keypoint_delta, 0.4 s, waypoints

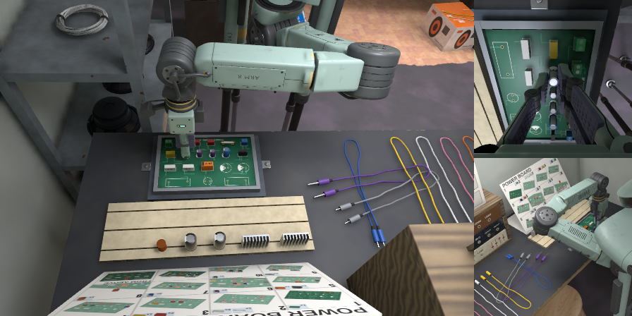R -84 636 493, 0 100 -1, -7 1 100, 13. Base. Camera 694, 5 81 59, 100 -6 0

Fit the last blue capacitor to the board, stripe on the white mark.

R500510500499500512501500487 B500500500
